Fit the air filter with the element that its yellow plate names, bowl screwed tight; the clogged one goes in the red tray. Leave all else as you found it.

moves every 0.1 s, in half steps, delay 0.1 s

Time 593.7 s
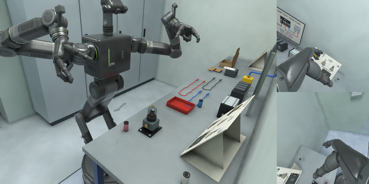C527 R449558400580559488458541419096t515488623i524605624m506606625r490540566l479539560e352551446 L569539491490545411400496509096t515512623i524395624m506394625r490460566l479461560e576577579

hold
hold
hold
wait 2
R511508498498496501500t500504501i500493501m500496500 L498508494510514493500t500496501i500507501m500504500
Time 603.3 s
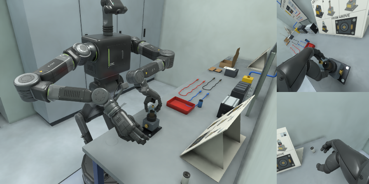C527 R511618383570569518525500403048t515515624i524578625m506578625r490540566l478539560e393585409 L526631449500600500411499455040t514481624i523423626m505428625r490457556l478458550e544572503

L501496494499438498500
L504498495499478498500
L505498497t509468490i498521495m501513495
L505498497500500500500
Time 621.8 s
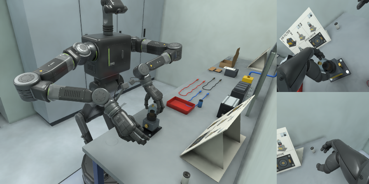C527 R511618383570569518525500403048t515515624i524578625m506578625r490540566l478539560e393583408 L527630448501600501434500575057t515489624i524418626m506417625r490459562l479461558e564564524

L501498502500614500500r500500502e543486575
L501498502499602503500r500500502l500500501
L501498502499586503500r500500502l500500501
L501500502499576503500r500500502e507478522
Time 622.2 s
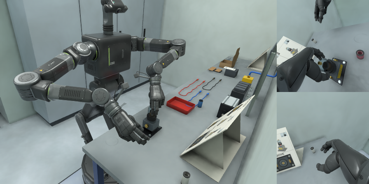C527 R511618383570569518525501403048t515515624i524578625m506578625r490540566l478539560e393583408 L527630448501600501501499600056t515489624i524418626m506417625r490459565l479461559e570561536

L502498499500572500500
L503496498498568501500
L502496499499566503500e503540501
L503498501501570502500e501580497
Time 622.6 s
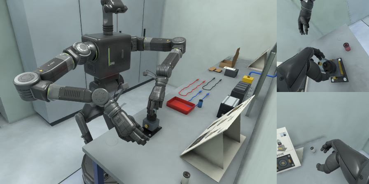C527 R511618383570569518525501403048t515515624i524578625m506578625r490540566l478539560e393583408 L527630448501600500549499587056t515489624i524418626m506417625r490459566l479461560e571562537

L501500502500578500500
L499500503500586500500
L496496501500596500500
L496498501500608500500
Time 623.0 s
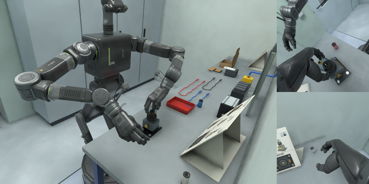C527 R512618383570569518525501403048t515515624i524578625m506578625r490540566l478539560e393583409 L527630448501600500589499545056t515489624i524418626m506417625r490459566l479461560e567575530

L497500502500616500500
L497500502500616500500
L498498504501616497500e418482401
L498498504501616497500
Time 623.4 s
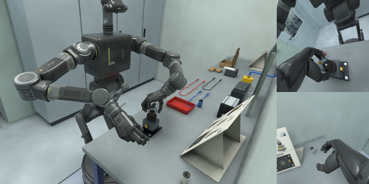C527 R511618382570569518525501403048t515515624i524578625m506578625r490540566l478539560e393583409 L526631448499600500594500466056t515489624i524418626m506417625r490459566l479461560e553577512

L501496504501618497500
L499496506501614497500
L501496504499580496500
L502498503501536494500
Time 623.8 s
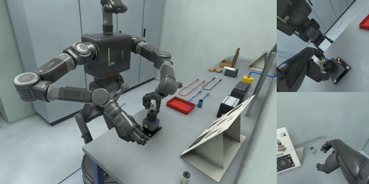C527 R511618383570569518525501403048t515515624i524578625m506578625r490540566l478539560e393583408 L526630448499600500547500411056t515489624i524418626m506417625r490459566l479461560e539574499

hold
hold
L502498503499500498500
hold
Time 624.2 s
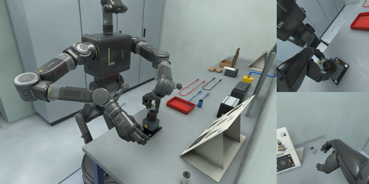C527 R512618383570569518525501403048t515515624i524578625m506578625r490540566l478539560e393583408 L526630448500600500543500410056t515489624i524418626m506417625r490459566l479461560e538574499

hold
L499498503500496500500t500495500i500504500m500504500
L499498503500492500500t500490500i500509500m500510500
L499498503500490500500t500488500i500512500m500512500e499494503
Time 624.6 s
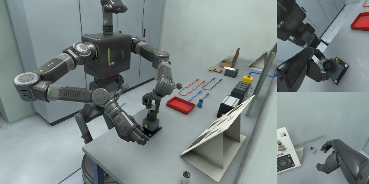C527 R511618383570569518525501403048t515515624i524578625m506578625r490540566l478539560e393583408 L526630448500600500546500411049t515485624i524421626m506421625r490459566l479461560e538574499

L501498504500482500500t500496500i500502500m500501500r500500499
L502498503500446500500t501485497i499507498m500504498r500500498l500499498
L501498502498408501500t504471492i498513496m500511495r500500497l501500497
L502498503498388501500t504466490i498517496m499514495r500500497e583514569
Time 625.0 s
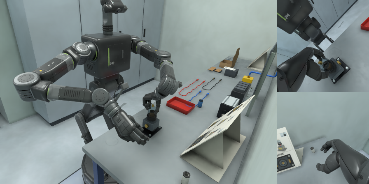C527 R511618382570569518525501403048t515515624i524578625m506578625r490540566l478539560e393583408 L527630447501600500574499433042t514481624i524423625m506425625r490459564l479461558e544575504

L501496504498386501500t505465489i498520496m499517495r500500497l501499497
L501494504498384501500r500500497l501499497
L501494504498384501500i497521495r500500497e575506597
L501494504498384501500i497520496r500500497l500500498
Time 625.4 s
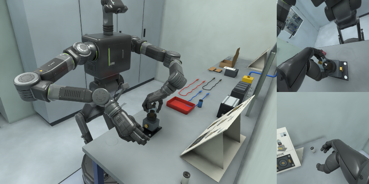C527 R511618383570569518525501403048t515515624i524578625m506578625r490540566l478539560e393583408 L527630447501600500600499508041t514481624i525424625m505426625r490459561l479460555e561577522

L501494504498386501500e554478587
L498494504497398502500r500499497l500500498e541456571
L498494504496414501500
L498494504497422499500e515438529
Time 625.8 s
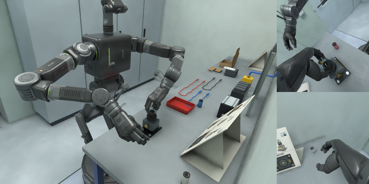C527 R511618383570569518525501403048t515515624i524578625m506578625r490540566l478539560e393583408 L528630448501600501569499572041t514481624i524424626m505426625r490459558l479460552e570570536

L498494504498426501500t506465488r499499498l500499499
Re498502501 L496494505498430501500e503466508
L495494503498434501500e503510508
L495494503498426501500e500552500
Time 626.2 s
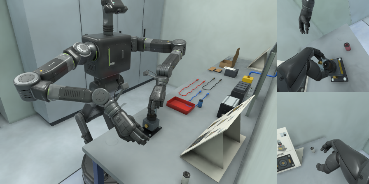C527 R511618383570569518525501403048t515515624i524578625m506578625r490540566l478539560e393583409 L528630448500600501526499597041t514481624i524424626m505426625r490458556l478459551e571564538

L495494503497410499500e492556481
L495492503499398498500
L494492502499390498500
L496492501499386498500
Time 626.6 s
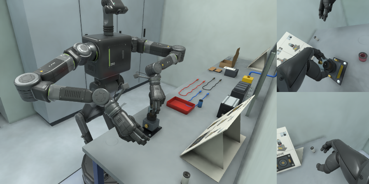C527 R511618383570569518525500403048t515515624i524578625m506578625r490540566l478539560e393584409 L528630449500600501459499591041t514481624i524424626m505426625r490458556l478459551e568573532

L496492501499384498500t506466489m501514495r500499500l500499499
L496492501499384498500e437512410
L496492501499384498500e432478411
L496492498499384498500t506467490i497519496m500514496e429474416
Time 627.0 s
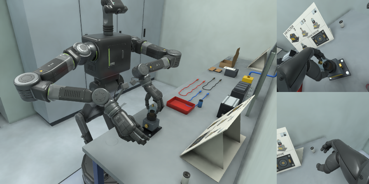C527 R511618383570569518525500403048t515515624i524578625m506578625r490540566l478539560e393583409 L527630449499600500405499532041t514481624i524424626m506426625r490457556l478458551e557574515

L496490498501384497500e429488427
L497490499502382499500e429478434
L497492499500382500500e435456443
Re499498498 L499490498500400500500t507468490e443456459
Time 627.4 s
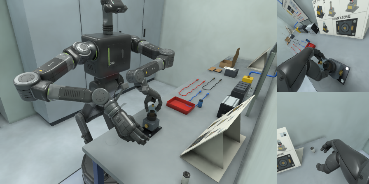C527 R511618383570569518525501403048t515515624i524578625m506578625r490540566l478539560e393584409 L526630449500600500412500453041t514481624i523424626m506425625r490457556l478458551e544569503

L500490500500442500500e467476476
hold
L500500507500496500500t502466489i498520495
hold
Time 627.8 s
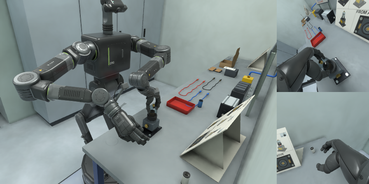C527 R511618383570569518525501403048t515515624i524578625m506578625r490540566l478539560e393583408 L527629448501600500427500432041t518481624i523423626m506427625r490457556l478458551e540566500

hold
L499476503e495480496
Re500504500 L499450503t501465489e493458500
L499424503e493432500
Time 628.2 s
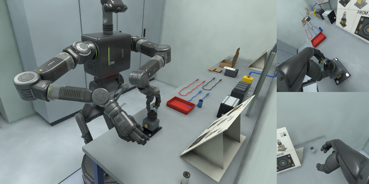C527 R511618382570569518525500403048t515515624i524578625m506578625r490540566l478539560e393582408 L527624448501600499427500432040t517481624i523423626m506428625r490457556l478458551e540562500

R500498510498498501500 L503412505500502500500e493422507
R504496534497488499500 L521404510492506498500t501467489e515424526
R508504565499478498500 L541416518483512500500e541436547
R513506590500472500500 L562434524474516498500
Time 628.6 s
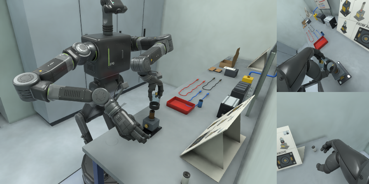C527 R512619389569569523532500405048t515515624i524578625m506578625r490540566l478539560e393583409 L530607449501600494424497435040t515481624i523423626m506428625r490457556l478458551e544547505

R514506604500466500500 L572452528472520497500e561448577
R513508609500464500500 L574462527469520497500e557448585
R512508610500462500500 L574462527469520497500t502468490m501511496e554456591
R512508610500462500500 L572462528469520497500e555476596
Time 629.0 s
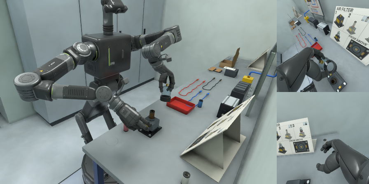C527 R515621411561569539554500416048t515515624i524578625m506578625r490540566l478539560e393584409 L546598453501596472416485448040t515481624i523423626m506428625r490457556l478458551e557537523

R513508609500464500500 L572462528471520496500
R517512607500466500500 L574462527468520495500
R522520604500470500500 L576462526468520495500e548516603
R526532589500478500500 L571466527471518496500e541524600
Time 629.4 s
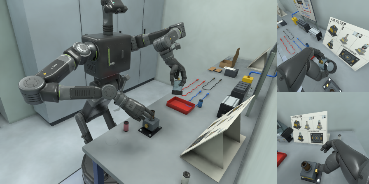C527 R518624433550569552573499431048t515515624i524578625m506578625r490540566l478539560e399589408 L561591458497588452409478465040t514480624i524424626m506427625r490457556l478458551e568537544

R530542574500486500500 L567468525473516496500
R531544554 L558472521476516497500
R527540540 L548476518479514497500
R519532528 L537480516482510498500
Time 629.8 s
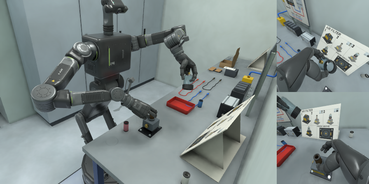C527 R524633445546569555577500436048t515515624i524578625m506578625r490540566l478539560e408599409 L573585461493578438405475480040t514480624i524424626m506427625r490457556l478458551e573542561

R515522522 L528482513487508499500t504468490
R508512512 L514488507
L505496504497502499500
L500498500
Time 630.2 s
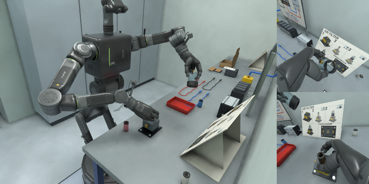C527 R527636448546569555577500436048t515515624i524578625m506578625r490540566l478539560e411602410 L577583462490574434404475485040t514480624i524424626m506427625r490457556l478458551e574544567

L498498501
hold
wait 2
L497498502t505467490
R497498499
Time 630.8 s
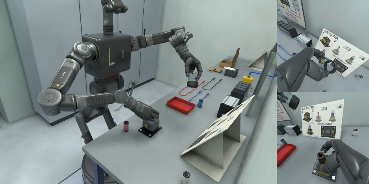C527 R527636447547569555577500436048t515515624i524578625m506578625r490540566l478539560e410602410 L577583462490574434404475485040t514480624i524423626m506427625r490457556l478458551e574544567

hold
hold
hold
Rt500506500i500494500m500495500
Rt500512500i500489500m500489500
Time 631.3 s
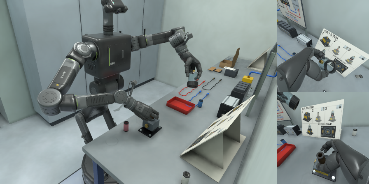C527 R526636447547569555577500436046t515516624i524577625m506578625r490540566l478539560e410602410 L577583462491574434404475485040t515481624i524423626m506427625r490457556l478458551e574544567

Rt500512500i500488500m500488500
R498498504t500511500i500489500m500489500
Rt500506499i500496499m500497499
Rt502518494i499492497m500493496r500500497l501500498
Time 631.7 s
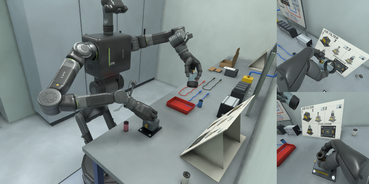C527 R526636447547569555577500436024t515527625i524566626m506566626r490540566l478539560e410602410 L577583462490574434404475485040t515481624i524423626m506427625r490457556l478458551e574544567

Rt503530488i498486495m500488494
Rt504531487i498484495m500486494r500500497l501500497
R498488501t503531487i497482494m499485494r500500497
R498470501i497481494l501500498
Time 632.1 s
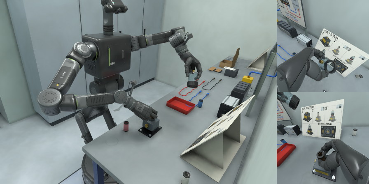C527 R526635447546569555577500436021t515530623i524566625m507566624r490540562l479539557e410602410 L577583462490574434404475485040t515481624i524423626m506427625r490457556l478458551e574544567

R506448508500498500500m499484494r500500497l500500498
R515434522500496500500r500500497l500500498
R533446545498492501500
R554476572498488501500t503530488i498482494m500486494r500501497l500501498
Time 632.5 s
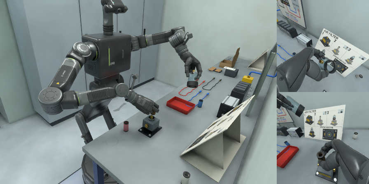C527 R529625451545570556578500438021t515529624i524566625m506565625r490540559l479540554e416600408 L577583462491574434404475485040t515481624i524423626m506427625r490457556l478458551e574544567

R566504591498486501500e605534516
R571514594498486501500t503528489i498484494m499487494l500501498
R571514594496486501500t503527490i497485495m499487495r499501499l500501498
R568512594496486501500t503526490m499488495
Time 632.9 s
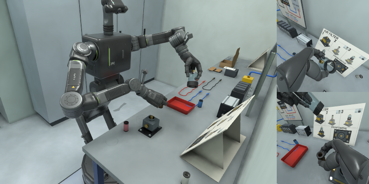C527 R544627470538571559584500446021t515529624i524565625m506565625r490541557l478541552e438607413 L577583462491574434404475485040t515481624i524423626m506427625r490457556l478458551e574544567

R569512596498486501500t503525490i498486495r500501499l500501499
R568512594498486501500r500501499
R568514594496484501500
R569512591496484501500t504527490i497485495r500501499
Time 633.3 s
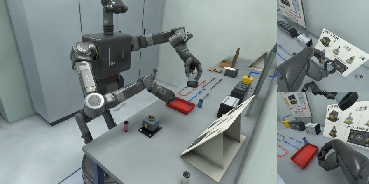C527 R558630489531573562590500456021t515529624i524565625m506565625r490542556l478542551e459610423 L577583462491574434404475485040t515481624i524423626m506427625r490457556l478458551e574544567

R567512592498486501500
R567512592498486501500t504528489m499487495
R566516591497486499500i498484495
R564522587497486499500t503529489
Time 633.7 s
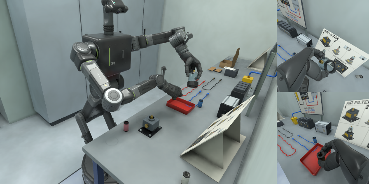C527 R573634509523574563594500466021t516529624i523566625m506564625r490543556l478542551e477608437 L577583462490574434404475485040t515481624i524423626m506427625r490457556l478458551e574544567

R555538574498490501500e564476566
R537558552500494500500e546474546
R520568525499496498500e525488529
R506566508t503528490m500488495
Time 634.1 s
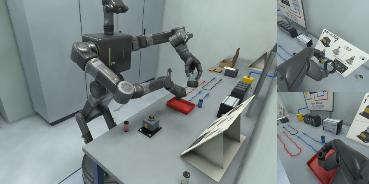C527 R582645521518575564596500472021t516529624i523566625m505565625r490543556l478542551e487604447 L577583462490574434404475485040t515481624i524423626m506427625r490457556l478458551e574544567

R499554498
R497540495
R496524498
R497510499t502527490i498485495
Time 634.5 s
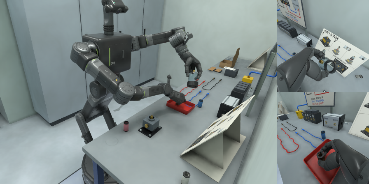C527 R582654520518575564596500472021t516529624i523566625m506565625r490543556l478542551e486608450 L577583462490574434404475485040t515481624i524423626m506427625r490457556l478458551e574544567

hold
L497498499
hold
Rt501520494i499489497m500492497
R497500499500502500500t500507498i500496499m500497499
R497500499500504500500t500499500i500501500m500501500
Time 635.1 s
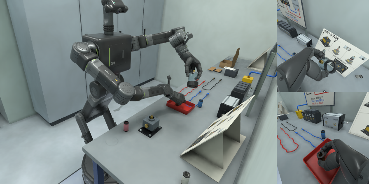C527 R582654520519575564596500472021t515529624i524565625m506565625r490543556l478542551e486608450 L577583462490574434404475485040t515481624i524423626m506427625r490457556l478458551e574544567

R496500501500506500500t500499500
R496500501500506500500t500499500i499502500m500502500
R497498499500506500500t500498500i500502500m500502500
R497498499500506500500t500494500i500506500m500506500r500499501l500499501
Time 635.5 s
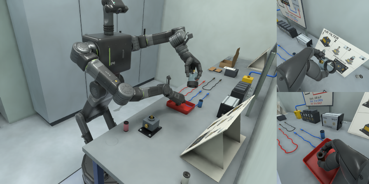C527 R582654521521575563595500469026t516526624i523568625m506567625r490543556l478542551e485610451 L577583462490574434404475485040t515481624i524423626m506427625r490457556l478458551e574544567

R497496499500506500500t500489500i500511500m500511500r500499502l500500503
R494492499500506500500t500489500m500511500r500499505l501498505
R493474493r500499504l500499503
R489452481r500499507l501498505
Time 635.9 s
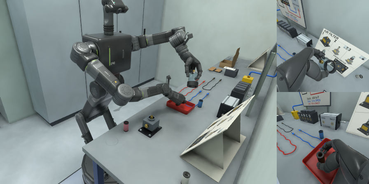C527 R582653520523575562594500465047t515516624i523578625m506578625r490541559l478540555e484611450 L577583462490574434404475485040t515481624i524423626m506427625r490457556l478458551e574544567

R485432460500504500500t500499500
R480426441502508499500r500499505l501499504
R476448417502514499500r500500502
R471474399502520499500
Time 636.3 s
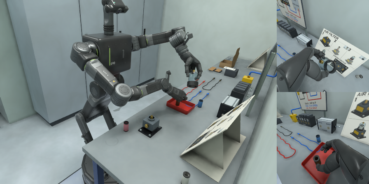C527 R579641511527574561592500461050t515514624i523579625m506579625r490540565l479539559e480606439 L577583462490574434404475485040t515481624i524423626m506427625r490457556l478458551e574544567

R469492390502524499500
R468498389502524499500
R468500389501524497500
R468498389501524497500
